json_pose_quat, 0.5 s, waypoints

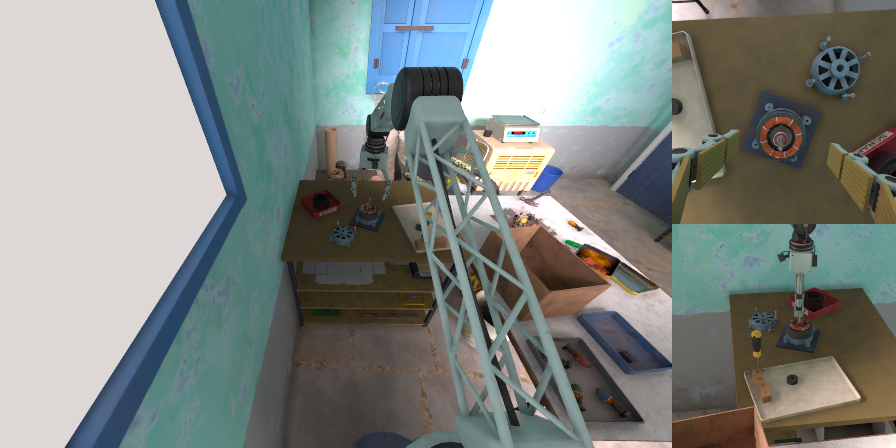R 1052 55 172, 1 0 -100, 19 98 1, 131. Base. Camera 65 211 837, 75 1 -66, 1 -100 0
{"arm": {"position": [1.052, 0.055, 0.172], "rotation": [0.006, 0.094, 0.996, 0.002], "gripper": 0.131}, "base": [0.000, 0.000, 0.000]}

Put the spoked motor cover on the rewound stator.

{"arm": {"position": [0.950, 0.157, 0.167], "rotation": [0.000, 0.175, 0.985, 0.000]}}
